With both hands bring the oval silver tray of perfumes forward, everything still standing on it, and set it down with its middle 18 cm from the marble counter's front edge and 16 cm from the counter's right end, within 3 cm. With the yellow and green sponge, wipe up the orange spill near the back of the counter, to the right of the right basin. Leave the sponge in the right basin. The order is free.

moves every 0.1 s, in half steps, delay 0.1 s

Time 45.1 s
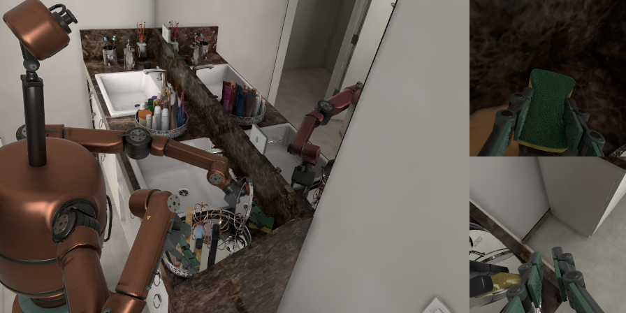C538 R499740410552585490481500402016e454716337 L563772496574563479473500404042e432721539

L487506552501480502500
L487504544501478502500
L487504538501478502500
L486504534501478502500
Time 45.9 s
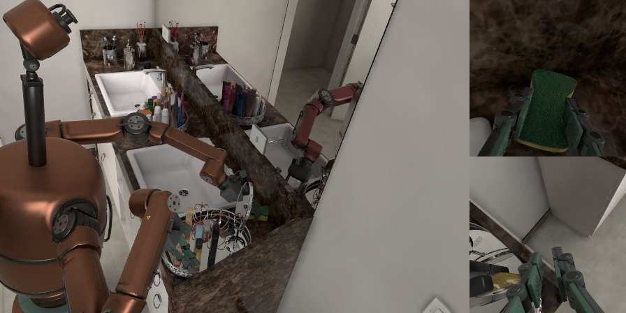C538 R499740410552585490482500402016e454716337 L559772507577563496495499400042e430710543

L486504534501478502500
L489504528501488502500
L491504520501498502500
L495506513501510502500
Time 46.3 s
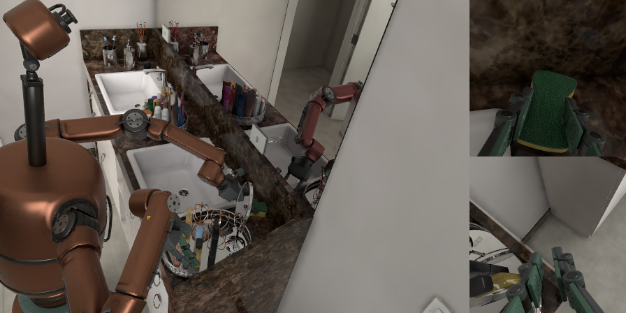C538 R499740410552585490482500402016e454716337 L557772512577564504506499400042e430705543

L498506508501516502500
L499506504502518500500
L500506502502520500500
L500504502500520500500
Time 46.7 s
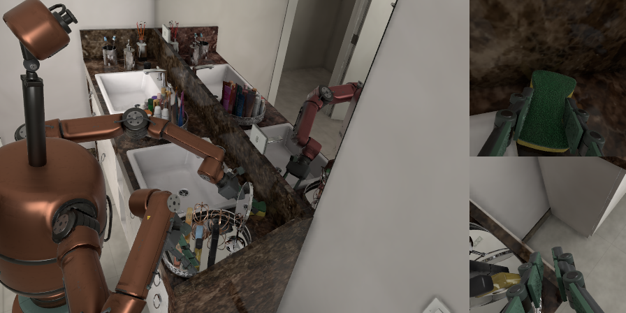C538 R499740410552585490482500402016e454716337 L557772512577564498497500400042e429708548

L500506502500522502500
L492506498500522502500
L482506491500522500500
L469504484500522500500
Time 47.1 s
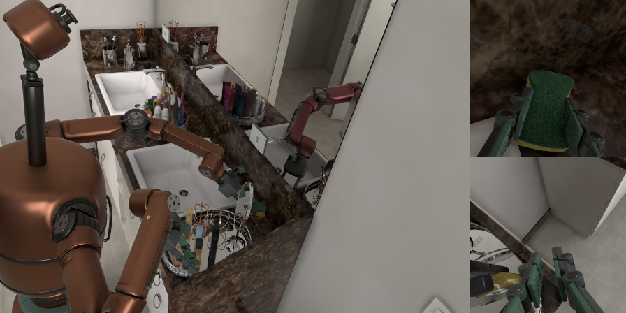C538 R499740410552585490482500402016e454716337 L557772512576564489486500401042e428712552

L462504477500522500500
L481504469
L506506460500510502500
L530506454
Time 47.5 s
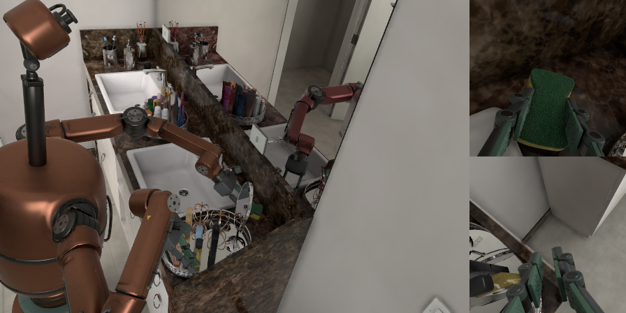C538 R499740410552585490482500402016e454716337 L553772509575563480475500403042e426714558

L538506452
L537506459
L529506472
L510506500
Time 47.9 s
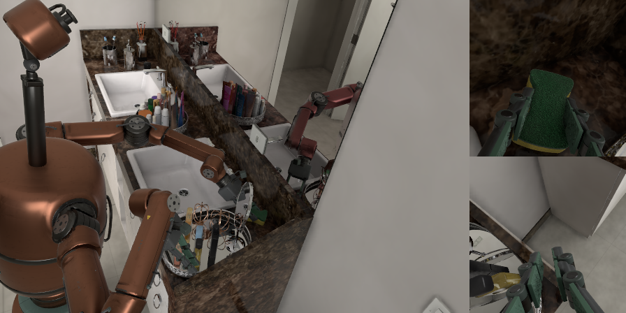C538 R499740410552585490481500402016e454716337 L558772501574564479473500404042e430718548

L493504527
L480504551
L474506557
L466506545502502500500
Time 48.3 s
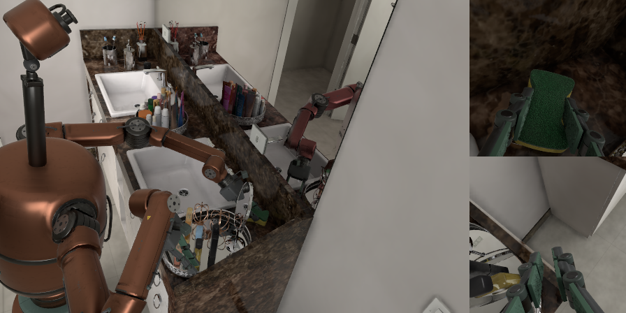C538 R499740410552585490481500402016e454716337 L559772503574564479473500404042e429719549

L463506526502506500500
L458504511501508502500
L460500505500508502500
L467476502
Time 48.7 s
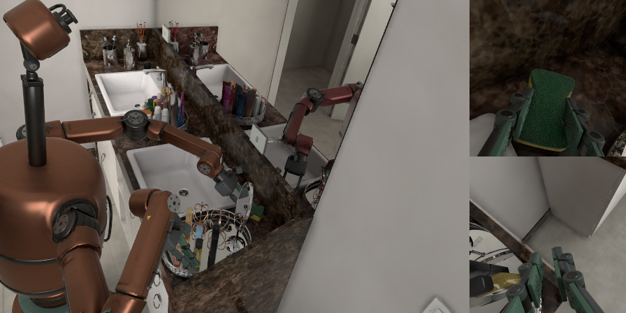C538 R499740410552585490482500402016e454716337 L553772508574563477470500405042e425717558

L472448504
L464424512
L447416522e462420546
L421428538
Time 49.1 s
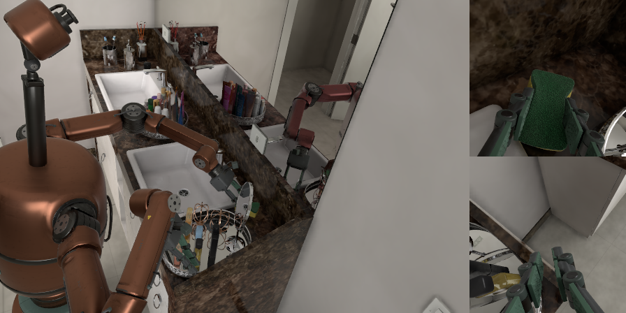C538 R499740410552585490482500402016e454716337 L548765509573564475468500405041e422710564

L399446550
L390462556
L392468554
L411472544
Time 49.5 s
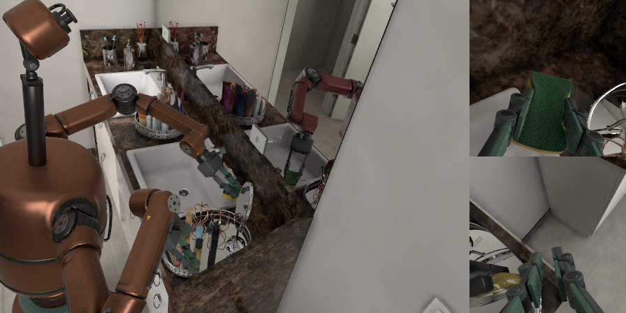C538 R499740410552585490482500402016e454716337 L532755516573563476469500405041e411696577

L433482531
L463490518
hold
hold
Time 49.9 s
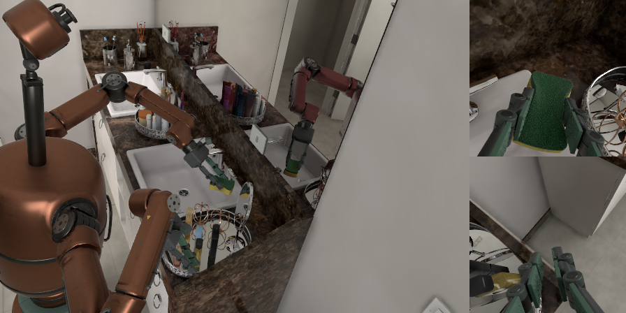C538 R499740410552585490481500402016e454716337 L519751523573563476468500405041e400690586

L498500500
hold
L495500503
L479508511
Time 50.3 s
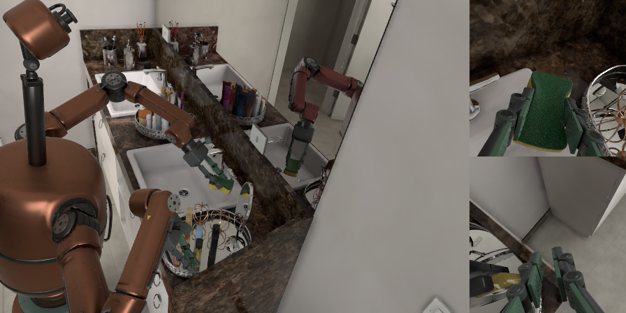C538 R499740410552585490482500402016e454716337 L519751523573564475468500405041e400690586

L459520523502498500500
L433534537
L415544545500496500500
L403554553500494502500e430484543
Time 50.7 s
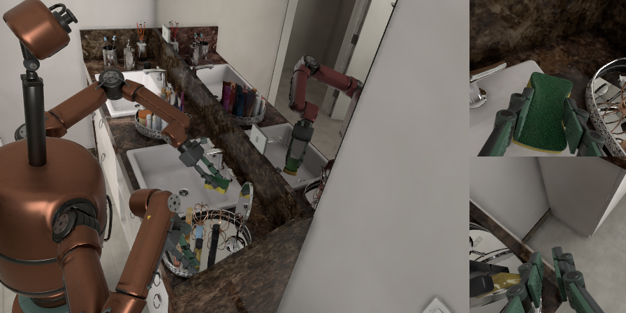C538 R499740410552585490482500402016e454716337 L513754526573564476469500405041e395689589

L403562553500494502500e432494541
L414576547e445514538
L430592541500498502500e460538538
L451604533500498502500e478558532
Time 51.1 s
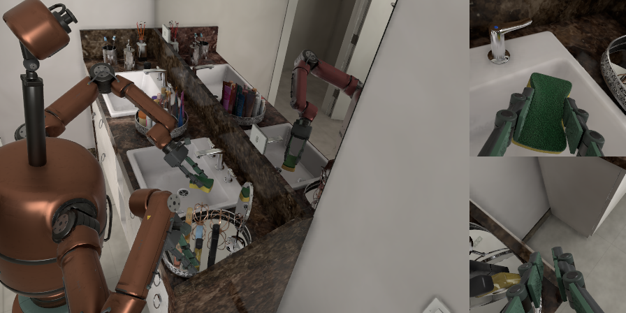C538 R499740410552585490482500402016e454716337 L495766536574564479472500404041e382690598

L467610525e494574525
L479604518e499578522
L487592513e503572515
L491572510e502560511
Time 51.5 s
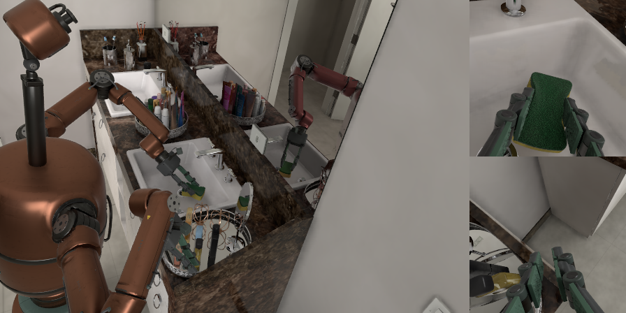C538 R499740410552585490482500402016e454716337 L490783540574564479473500404041e381700602

L495554505e502546507
L498540501e503538505
L500532500e503532503
L500522500e501520502
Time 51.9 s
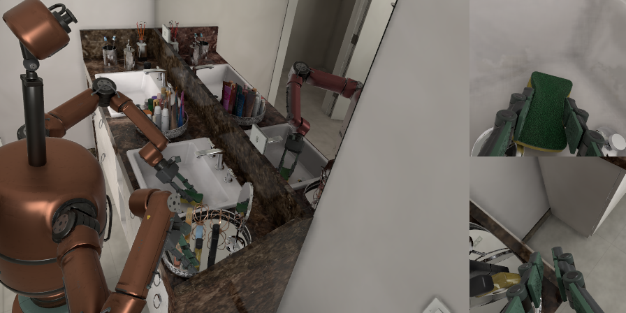C538 R499740410552585490482500402016e454716337 L489794541573565479473500404041e381709603

Le500510502
hold
hold
L500502500500500500533
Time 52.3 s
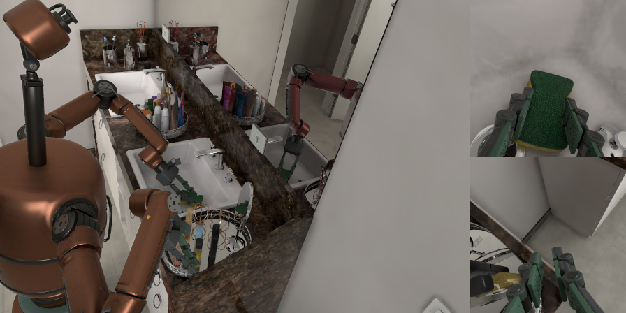C538 R499740410552585490482500402016e454716337 L489796541574564479473500404042e381712604

hold
hold
hold
hold
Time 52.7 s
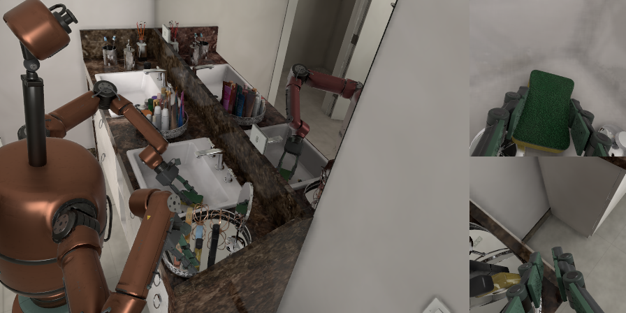C538 R499740410552585490482500402016e454716337 L489797541574564479473500404057e381712604

hold
hold
hold
L498496500
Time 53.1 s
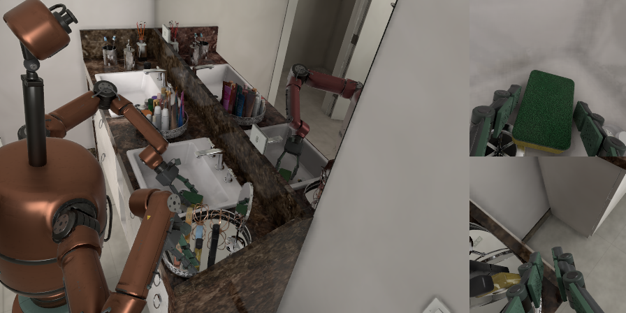C538 R499740410552585490481500402016e454716337 L489797541574564479473500404075e381712604

L496480501e496478499
L491458502e490460500
L485432503e479438501
L477418501e471428501
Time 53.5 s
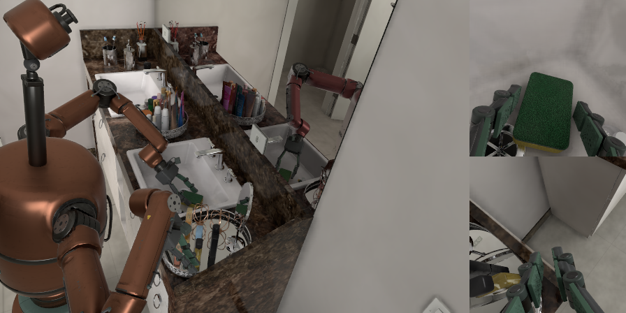C538 R499740410552585490481500402016e454716337 L488792542574564479473500404075e380707604

L466406496e461422501
L455402489e454422501
L444400484e445424499
L440400483e439426498
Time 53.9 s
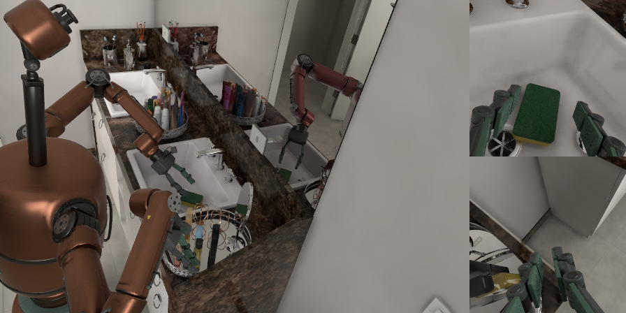C538 R499740410552585490481500402016e454716337 L483778541574564479473500404075e374696604

L440404483e435430497
L446410485e438434493
L456428487
L467448490
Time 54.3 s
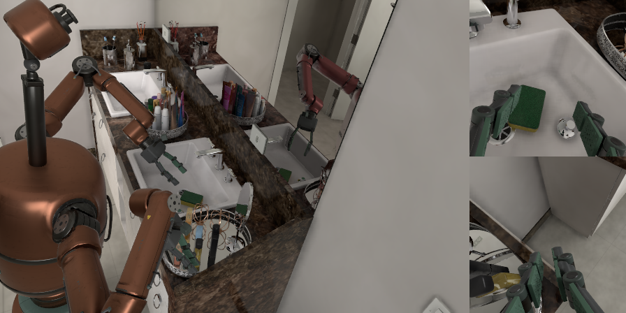C538 R499740410552585490481500402016e454716337 L473761538574564479473500404075e363684603

L481472493
hold
hold
hold
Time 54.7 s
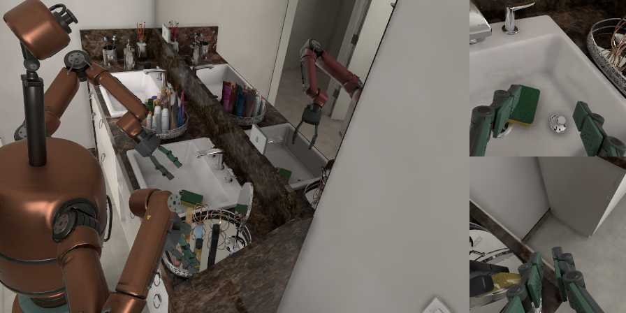C538 R499740410552585490481500402016e454716337 L468754537574564479473500404075e358680603

hold
hold
hold
hold
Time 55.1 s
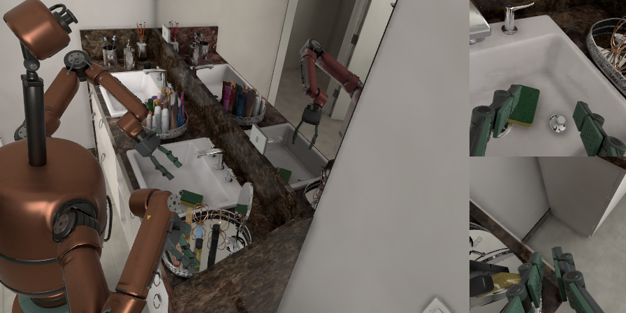C538 R499740410552585490482500402016e454716337 L469754537574564479473500404075e358680603

hold
hold
hold
hold
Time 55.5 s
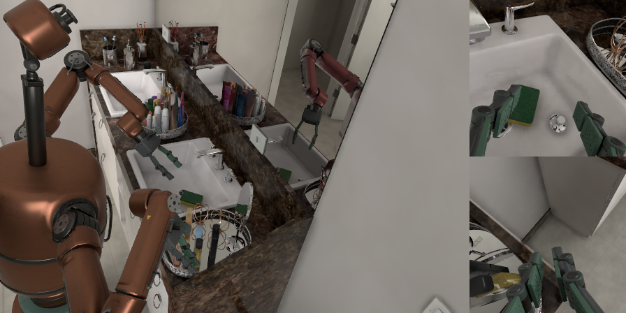C538 R499740410552585490482500402016e454716337 L469755537574564479473500404075e358680603

hold
hold
hold
hold
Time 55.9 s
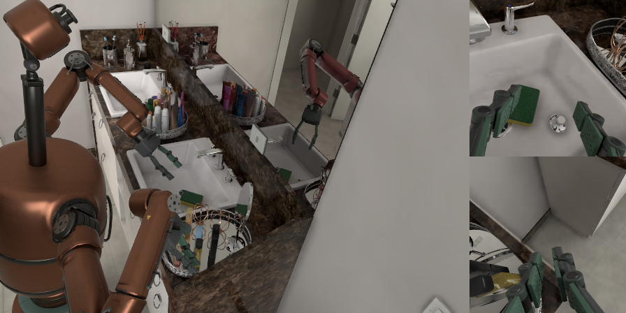C538 R499740410552585490482500402016e454716337 L469755537574564479473500404075e358680603

hold
hold
hold
hold
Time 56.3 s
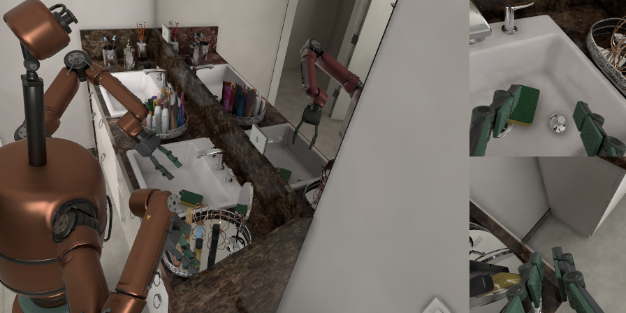C538 R499740410552585490482500402016e454716337 L469755537574564479473500404075e358680603

done
